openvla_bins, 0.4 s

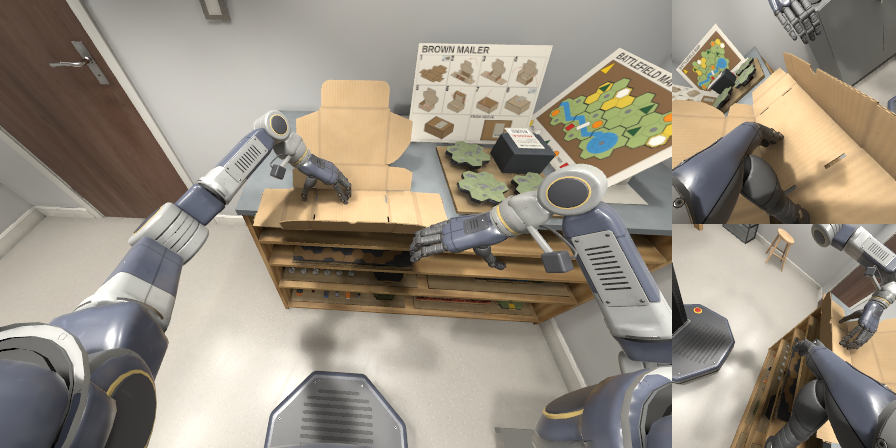R 252 86 519, 16 64 75, -96 -7 26, 96, tips 15 -36 107, 21 130 107, 4 131 108, -13 131 104, -31 125 83. L -30 -72 699, 2 61 79, -100 -3 5, 96, tips 15 13 122, 21 -105 124, 4 -107 123, -13 -110 120, -28 -107 100. Base. Head 3 51. Camera 1366, 0 -62 -78

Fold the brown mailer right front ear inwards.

128 108 165 145 135 115 255 128 139 137 128 114 139 128 114 139 128 113 140 130 115 140 128 128 128 128 128 128 255 128 128 128 128 128 128 128 128 128 128 128 128 128 128 128 128 128 128 128 128
